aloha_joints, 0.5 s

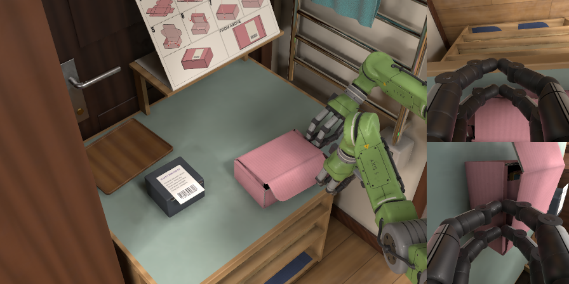R joints 13 13 45 28 84 -109 -62, 595 -122 75, 12 75 -66, 8 65 75, 0, tips 18 -2 146, 18 11 148, -18 10 148, -18 -3 145. L joints -35 -15 65 49 28 -106 -30, 474 -45 47, 22 -3 -98, 14 99 0, 0, tips 18 6 146, 18 -7 146, -18 -5 146, -18 9 146. Torso joints 738. Base. Camera -29 774 1140, 54 -45 -71, -67 -74 -4
[-0.604, -0.265, 1.128, 0.862, 0.487, -1.854, -0.521, 0.00, 0.018, 0.006, 0.146, 0.018, -0.007, 0.146, -0.018, -0.005, 0.146, -0.018, 0.009, 0.146, 0.225, 0.222, 0.784, 0.481, 1.465, -1.905, -1.085, 0.00, 0.018, -0.002, 0.146, 0.018, 0.011, 0.148, -0.018, 0.010, 0.148, -0.018, -0.003, 0.145, 0.738, 0.000, 0.000, 0.000]

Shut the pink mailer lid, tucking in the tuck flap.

[-0.569, -0.125, 1.126, 0.779, 0.513, -1.903, -0.540, 0.00, 0.018, 0.003, 0.145, 0.018, -0.004, 0.145, -0.018, -0.003, 0.144, -0.018, 0.004, 0.144, 0.216, 0.231, 0.762, 0.473, 1.443, -1.893, -1.091, 0.00, 0.018, 0.000, 0.145, 0.018, 0.001, 0.144, -0.018, -0.003, 0.144, -0.018, -0.001, 0.144, 0.738, 0.000, 0.000, -0.001]
